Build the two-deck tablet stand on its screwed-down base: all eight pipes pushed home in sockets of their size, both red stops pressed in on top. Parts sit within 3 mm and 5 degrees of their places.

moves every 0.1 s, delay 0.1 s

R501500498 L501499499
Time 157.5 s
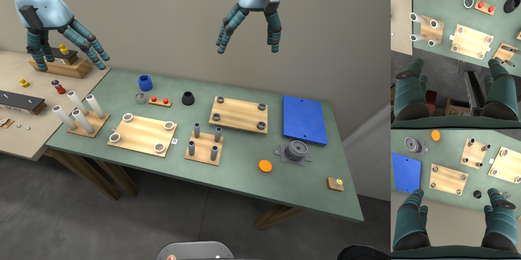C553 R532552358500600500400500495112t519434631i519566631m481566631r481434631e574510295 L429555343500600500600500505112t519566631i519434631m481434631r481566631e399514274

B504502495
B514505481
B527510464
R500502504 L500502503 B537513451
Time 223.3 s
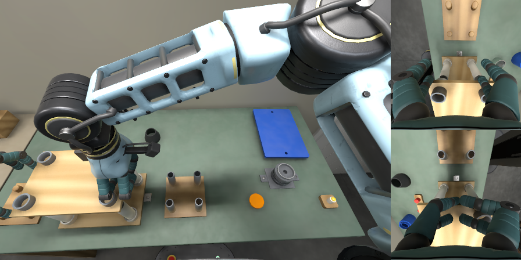C553 R463592288501600500506500400000t502500631i519513605m481513606r481487606e537520297 L401593280500600500494500600090t519553631i519447631m481447631r481553631e379556210

hold
Lm500500501
hold
Rt495502498
hold
Lr500502500
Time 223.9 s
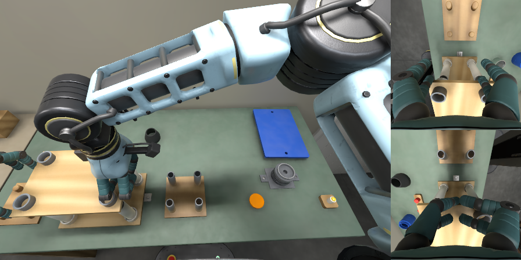C553 R463593288501600500506500400000t502500632i519513605m481513606r481487606e537520297 L401593280500600500494500600090t519553631i519447631m481447632r481553631e379556210

R498499498t495501498 L505500499
R499504499t495501498 L506505499m500499499
R500510499t495501497 L507511499
R500514499t495500497 L507514499
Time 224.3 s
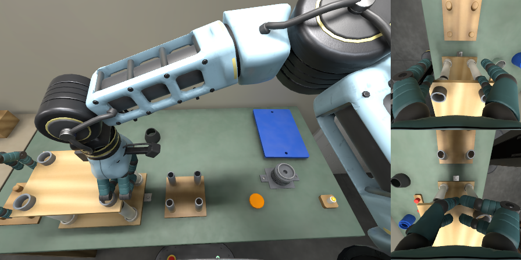C553 R463593288501600500506500400000t501501633i519513605m481513606r481487606e537520297 L401593280500600500494500600090t519553631i519447631m481447632r481553631e379556210

R500514499t496501496 L506515499
R499513498t496500496 L506514499
R498512498t496502496 L505513499
R498512498t496500496 L505513499
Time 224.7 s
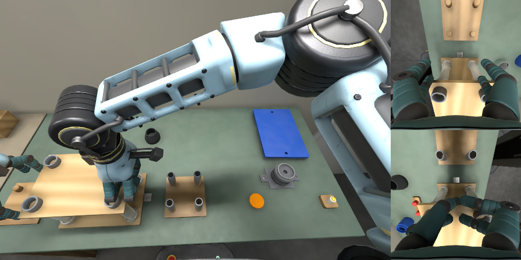C553 R464598288501600500506500400000t500501633i519513605m481513606r481487606e537522298 L402598280500600500494500600090t519553631i519447631m481447631r481553631e379556209

R498512498t496500497 L505512499
Rt496500496 L505509499
R498504498t496500496
hold
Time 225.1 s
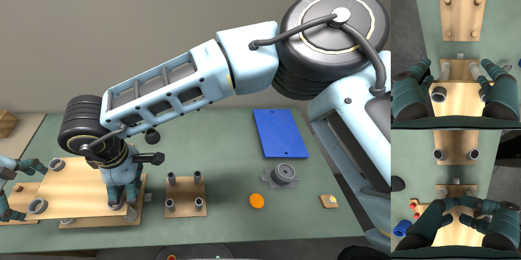C553 R464602288501600500506500400000t501501632i519513605m481513606r481487606e536523298 L402602281500600500494500600090t519553631i519447631m481447631r481553631e380555208

Rt496502496
Rt496500497
Rt495501497
Rt495500498
hold
Rt495502498
R498498499t494501498
Rt494502498
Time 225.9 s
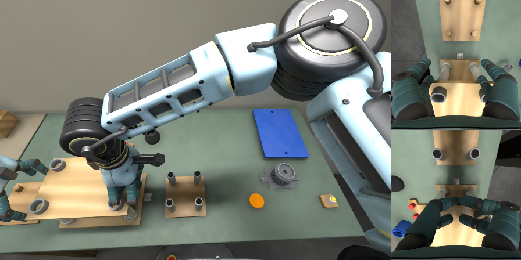C553 R464602288501600501506500400000t502500631i519513605m481513606r481487606e536524298 L402602281500600500494500600090t519553631i519447631m481447631r481553631e379555208

Rt495502498
Rt495501498 L503500499
R500499499t495500498 L501500499
R503499499t495501497 L499500499
